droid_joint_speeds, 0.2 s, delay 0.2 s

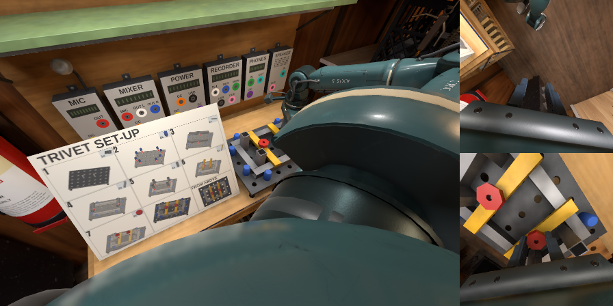R joints 77 108 -97 103 -90 70 -45, 255 -570 102, 0 0 -100, 65 -76 0, 35. L joints 57 89 -50 142 -85 94 80, 271 309 217, 1 -1 -100, -45 89 -1, 36. Torso joints 465. Base. Head -49 48. Camera 81 -59 551, 44 -50 -74, -75 -66 0

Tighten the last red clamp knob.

[0.04, 0.03, 0.02, 0.02, 0.00, 0.04, 2.00, 1.00, 0.02, 0.00, 0.02, 0.00, 0.03, 0.02, 0.00, 0.67, -0.009, 0.000, 0.000, 0.00, 0.00, 0.00]
